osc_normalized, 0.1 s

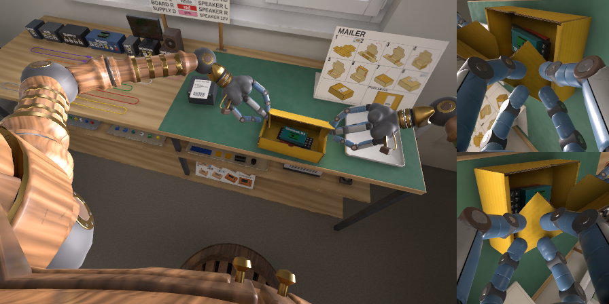R 660 -232 898, 4 77 -64, 73 42 55, 26, tips 0 -25 179, 25 0 180, 1 21 177, -24 0 179. L 674 41 897, -3 -77 -64, -69 48 -55, 26, tips 0 25 179, 25 0 179, 0 -21 177, -25 0 179. Base. Camera 102 17 1537, 50 14 -86, 26 -97 0

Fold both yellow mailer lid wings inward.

[-0.029, 0.002, -0.067, 0.000, 0.000, 0.000, 0.54, 0.000, 0.000, 0.000, 0.000, 0.000, 0.000, -0.001, 0.006, 0.003, 0.000, 0.000, 0.000, -0.032, 0.001, -0.067, 0.000, 0.000, 0.000, 0.58, 0.000, 0.000, 0.000, 0.000, 0.000, 0.000, 0.000, 0.000, 0.000, 0.000, 0.000, 0.000, 0.000, 0.000, 0.000]
